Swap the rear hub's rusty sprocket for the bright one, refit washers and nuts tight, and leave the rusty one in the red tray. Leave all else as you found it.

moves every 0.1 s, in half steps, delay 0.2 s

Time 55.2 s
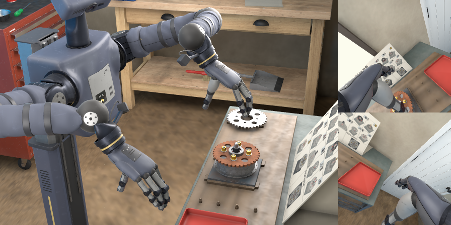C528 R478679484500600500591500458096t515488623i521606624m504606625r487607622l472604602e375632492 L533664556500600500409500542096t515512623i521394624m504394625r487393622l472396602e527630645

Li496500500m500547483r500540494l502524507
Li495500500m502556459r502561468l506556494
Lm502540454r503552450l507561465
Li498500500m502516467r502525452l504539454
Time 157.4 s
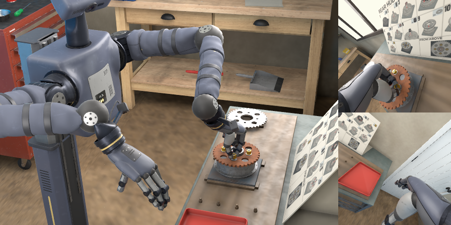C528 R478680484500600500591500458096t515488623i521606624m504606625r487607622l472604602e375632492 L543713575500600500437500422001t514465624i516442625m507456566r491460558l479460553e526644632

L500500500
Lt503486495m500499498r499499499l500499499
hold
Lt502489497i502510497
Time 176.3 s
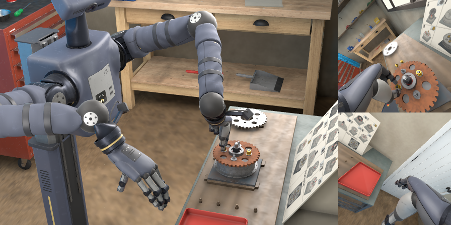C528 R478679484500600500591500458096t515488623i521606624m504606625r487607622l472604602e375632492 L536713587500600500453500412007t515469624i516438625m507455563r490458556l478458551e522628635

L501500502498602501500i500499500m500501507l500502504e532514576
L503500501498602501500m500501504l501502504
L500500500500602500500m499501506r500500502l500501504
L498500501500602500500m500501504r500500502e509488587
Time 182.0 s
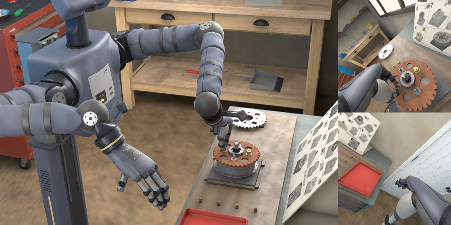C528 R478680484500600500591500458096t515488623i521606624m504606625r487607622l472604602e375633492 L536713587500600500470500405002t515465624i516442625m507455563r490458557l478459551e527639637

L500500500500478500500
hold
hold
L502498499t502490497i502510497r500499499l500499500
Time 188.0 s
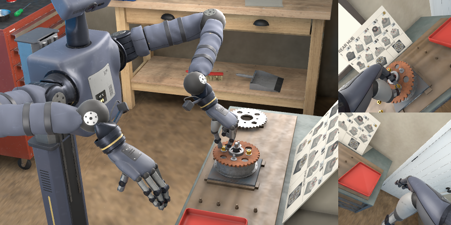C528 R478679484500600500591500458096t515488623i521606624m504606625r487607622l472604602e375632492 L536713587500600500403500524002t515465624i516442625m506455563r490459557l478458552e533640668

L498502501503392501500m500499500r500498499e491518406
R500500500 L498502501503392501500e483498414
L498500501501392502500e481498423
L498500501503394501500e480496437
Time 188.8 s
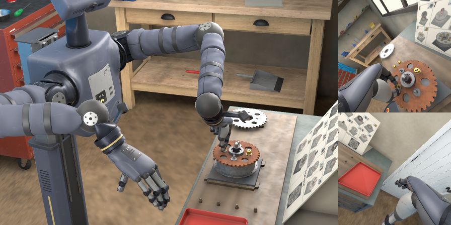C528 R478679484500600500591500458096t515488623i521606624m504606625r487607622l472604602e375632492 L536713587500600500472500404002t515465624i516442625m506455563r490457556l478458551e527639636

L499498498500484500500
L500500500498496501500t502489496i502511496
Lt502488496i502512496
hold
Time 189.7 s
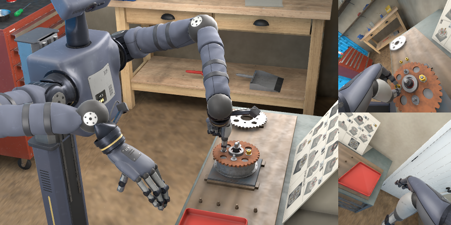C528 R478680484500600500591500458096t515488623i521606624m504606625r487607622l472604602e375632492 L536713587500600500489500401004t515467624i516441626m506455563r490457556l478458551e522631632

L499498503500588500500i499497500e508482534
L499500503500600500500m500502503r500502504l501502502e527504558
L500500500500602500500i500498500m500501504l500501503e538522573
L502500499500602500500m500501507r500502507l501502506
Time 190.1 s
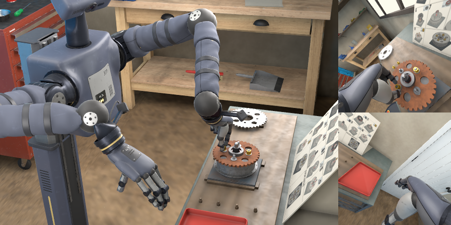C528 R478680484500600500591500458096t515488623i521606624m504606625r487607622l472604602e375632492 L536713587500600500431500428009t515470624i515437626m507455563r490457556l478458551e524628639

L502500499498602501500m500500504r500500504l500501504
L498500501498602501500r500500504
L500500500499602498500m500500502l500500502e510494591
L502500499499602498500r500500502
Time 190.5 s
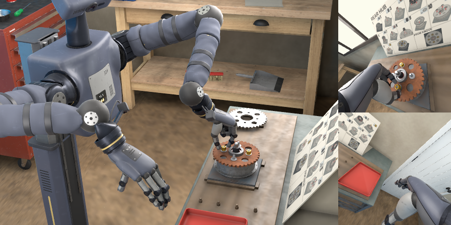C528 R478679484500600500591500458096t515488623i521606624m504606625r487607622l472604602e375632492 L536713587499600500401499487009t515471624i515437625m507456569r490459562l479460556e529628656

L503502501500602500500m500500502e503506594
L501500502499598503500i500498500m500500502r500501501l500500501
L501500502499592503500i499497500m500500502e493498566
L501502502498582501500i500499500m500500502r500501501
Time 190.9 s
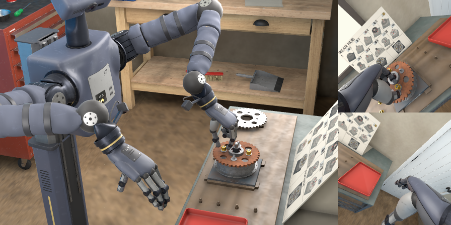C528 R478679484500600500591500458096t515488623i521606624m504606625r487607622l472604602e375632492 L536713587500600501420500560009t515471624i516437625m507456571r490459565l478460558e530629675

L502500499498568501500m499500502l501501501
L502500499498556501500i500501500
L504498498500550500500e504520516
L504498500500550500500m500500501e514560529
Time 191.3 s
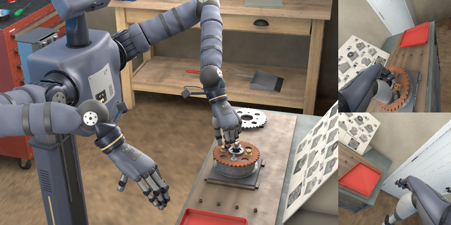C528 R478679484500600500591500458096t515488623i521606624m504606625r487607622l472604602e375632492 L536713587500600500470500595010t515471624i516435625m506456574r490460566l479461559e528627681

L503502501500556500500e520592533
L501502502500560500500e519600520
L500500500498564501500e516598502
L500500500500578500500e514590481
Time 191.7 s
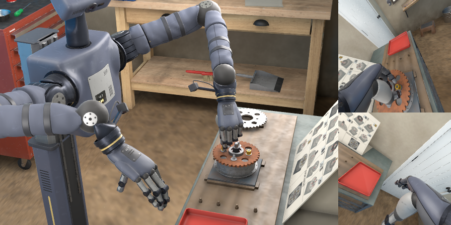C528 R478679484500600500591500458096t515488623i521606624m504606625r487607622l472604602e375632492 L536713587500600501504499600010t515471624i515436625m506457574r490460566l479461559e532644687

L500502500500592500500
L500502500500590500500
L499500498500578500500e508514438
L499498498500558500500
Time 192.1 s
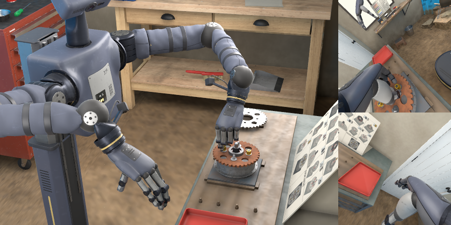C528 R478679484500600500591500458096t515488623i521606624m504606625r487607622l472604602e375632492 L536713587500600500560500580010t515471624i515436625m506457574r490460566l479461559e534659679

L500498500500538500500
L500500500500518500500
hold
L501500502
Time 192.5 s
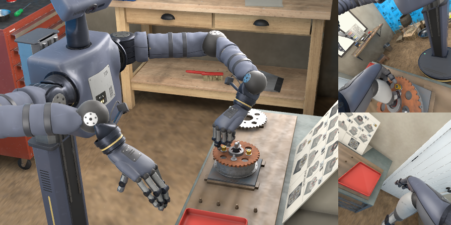C528 R478679484500600500591500458096t515488623i521606624m504606625r487607622l472604602e375633493 L536713587499600500586501552010t515471624i515436625m506457574r490460566l479461559e535660671

hold
Lt500497500i500502500
L500502500t500495500i500504500
L500504500i500504500
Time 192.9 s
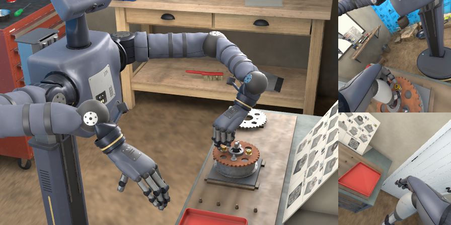C528 R478679484500600500591500458096t515488623i521606624m504606625r487607622l472604602e375633492 L536713587499600500586500551009t515470624i515436625m506457574r490460566l479461559e535660671

L500504500t499495500i500505500
L500502500500498500500t500495500i501505500
L500502500500478500500t500497499i500503499
L500502500499452498500t501492497i501507497m500500498r500500499l500499499e497490545
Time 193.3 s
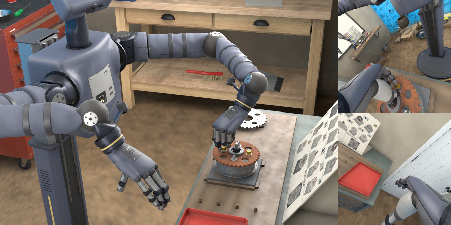C528 R478679484500600500591500458096t515488623i521606624m504606625r487607622l472604602e375633492 L536713587499600500586500551003t515466625i515439626m506457574r490460566l479461559e535660671

L501502502499426498500t502487495i502512495m500500497r500500497l500500497
L501500502500406500500t502486495i502513495e489470572
L498498501500408500500m500500497r500500497l501500497e488452555
L500498500500420500500m500500497r500500497l501499498
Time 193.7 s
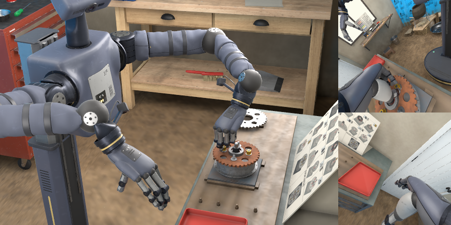C528 R478679484500600500591500458096t515488623i521606624m504606625r487607622l472604602e375632492 L536714587500600501549499587001t515464624i516441625m506456572r490460563l479461557e534656683

L500500500500428500500m500500497l501499498e490446522
L499500503499430498500m500500497r500500497l500500498
L499500503500434500500e494472507
L498500501500436500500m500500497r500499497l500500498e500500500
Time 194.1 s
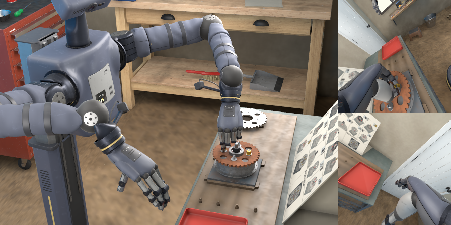C528 R478680484500600500591500458096t515488623i521606624m504606625r487607622l472604602e375632492 L536714587500600501501499600001t516464624i516441625m506456569r490460561l479460555e531645688

L500500500500430500500
L500500500500424500500m500500497l500499498
R500500500 L500500500500418500500m500500497r499499498
L500500500500408500500e511500439
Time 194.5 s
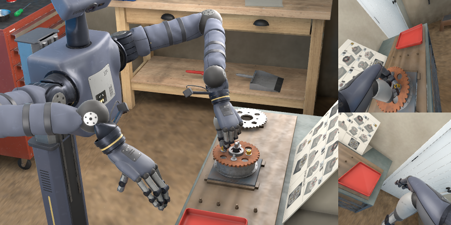C528 R478679484500600500591500458096t515488623i521606624m504606625r487607622l472604602e375632492 L536714587500600500452499588001t516464624i516441625m506456566r491459558l479460553e532645686

R500500500 L500500500502398499500
L500500500502392499500m500499499r500498499l500499499e507496399
L500500500502392499500
L502500499502392499500
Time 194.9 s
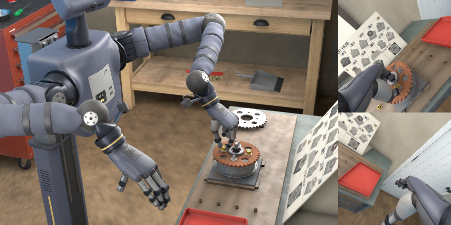C528 R478679484500600500591500458096t515488623i521606624m504606625r487607622l472604602e375632492 L536714587499600499407500536001t516464624i516441625m506456564r490459556l478459551e534645670

L500500500503392501500e487494397
L500500500503392501500e475458400
L500500500503392501500e474470413
L500500500503392501500e477488430
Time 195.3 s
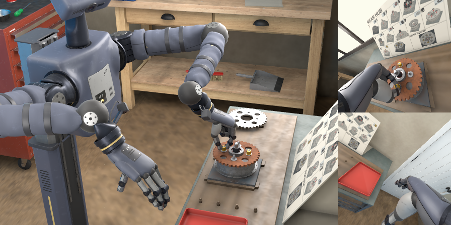C528 R478679484500600500591500458096t515488623i521606624m504606625r487607622l472604602e375632492 L536714587500600499414499449002t515465624i516442625m506455563r490457556l478458551e532642649

L501500502503394501500e476486438
L501500502501412502500e479482455
L498500501502434504500e469456457
L498500501501458502500e462442457
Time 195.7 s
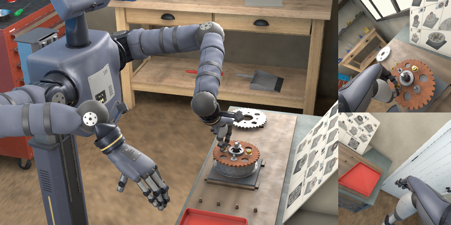C528 R478680484500600500591500458096t515488623i521606624m504606625r487607622l472604602e375632492 L536713587501600500465500406002t515465624i516442625m506455563r490457556l478458551e527639637

L500498500500480500500
hold
L501500502
hold
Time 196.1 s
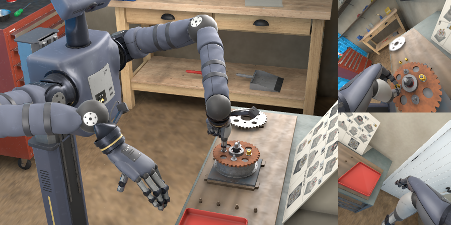C528 R478680484500600500591500458096t515488623i521606624m504606625r487607622l472604602e375632492 L536713587501600500490500401002t515465624i516442625m506455563r490457556l478458551e522632631

L500498500t501493498i501506498
L500494500t501500500i500499500
L500494500501514502500t500502500i500499500e496490500
L500496500500538500500t500503500i500498500
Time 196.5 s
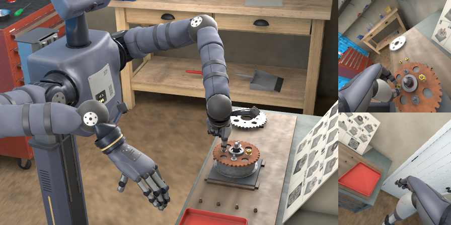C528 R478680484500600500591500458096t515488623i521606624m504606625r487607622l472604602e375632492 L536713587500600500489500401004t515466624i516440625m506455563r490457556l478458551e522631631

L498498501500564500500i500498500
L498498501500586500500e510484535
L499500503500598500500t500502500m500500502r500501502l500501501e523498555
L501500502498602501500i499499500m500499504r500504503l501502505e534518570
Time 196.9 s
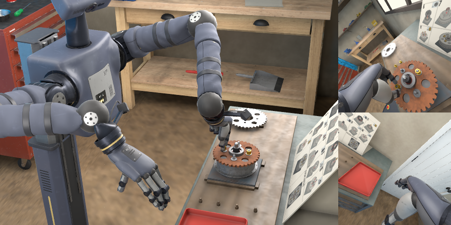C528 R478680484500600500591500458096t515488623i521606624m504606625r487607622l472604602e375632492 L536713587500600500440500420007t515468624i516438625m506455563r490457556l478458551e523628635

L500500500498602501500i499499500m500501507r500502506
L500500500500602500500t500501500i499499500m500501504r500501504l500501503
L500500500500602500500m500500503r500500503l500500502
L500498500500602500500i500499500m500501504r500500502l500500502
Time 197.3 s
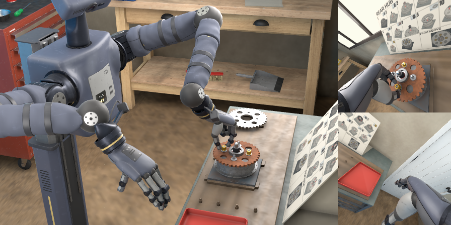C528 R478679484500600500591500458096t515488623i521606624m504606625r487607622l472604602e375632492 L536713587500600500403500476009t515470624i515437625m506456569r490460561l479460555e528628651

L500500500500602500500r500500502e507500595
L501502502498602501500m500501504r500500502l500500502e501502595
L501500502498600501500r500500502
L501500502498592501500r500500502l500500502e494500568
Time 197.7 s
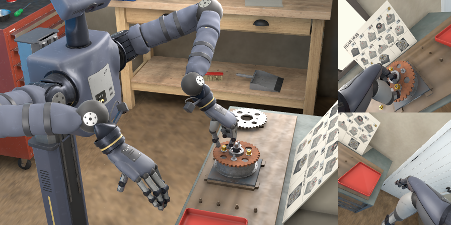C528 R478680484500600500591500458096t515488623i521606624m504606625r487607622l472604602e375633492 L536713587500600501414499550009t515470624i515436625m507457573r490460563l478461557e530628670

L501500502498584501500r500500502l501500501
L502500499498568501500l501500501
L504500498500554500500
L504498500500550500500e504518516
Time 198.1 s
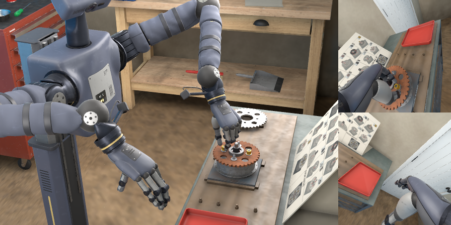C528 R478679484500600500591500458096t515488623i521606624m504606625r487607622l472604602e375632492 L535713587500600500460500592009t515470624i515436625m507457574r490460566l479461559e528627681

L504498498500550500500e516558528
L503502501501554502500e521590530
L501502502499560503500e519602525
L501500502498564501500e516600506
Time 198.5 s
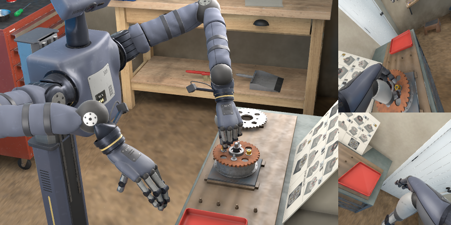C528 R478680485500600500591500458096t515488623i521606624m504606625r487607622l472604602e375632492 L536713587500600501503499600009t515470624i515436625m507457574r490460566l479461559e531637685

L503500501499576498500e513590486
L500502500500592500500
L499502498500592500500
L499500498500580500500
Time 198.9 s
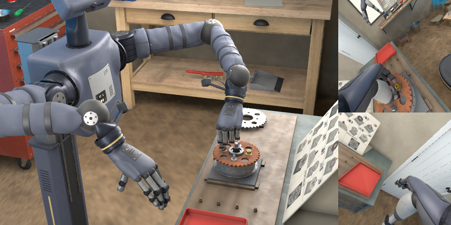C528 R478679485500600500591500458096t515488623i521606624m504606625r487607622l472604602e375632492 L536713587500600500552500586009t515470624i515436625m507457574r490460566l479461559e534656682

L500500500500558500500e505506450
L500498500500538500500
L500498500500522500500
hold
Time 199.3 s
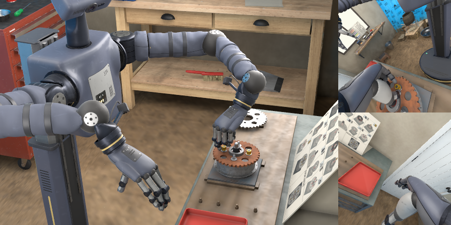C528 R478680484500600500591500458096t515488623i521606624m504606625r487607622l472604602e375633492 L536713587500600500584501554009t515470624i515436625m507457574r490460566l479461559e535659672

hold
L500504500t500499500
L500506500501498497500t500496500i500503500
hold
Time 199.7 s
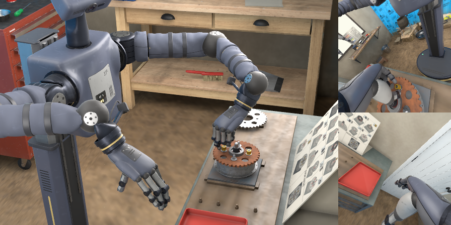C528 R478679484500600500591500458096t515488623i521606624m504606625r487607622l472604602e375632492 L536713587499600500586501551009t515470624i515436625m507457574r490460566l479461559e535660670

L500502500500494500500t500496500i500504500
L500500500500472500500t500496500i500504500
L500500500500448500500t500501500i500504500
L499500503500422500500t500499500i500501500e492480569
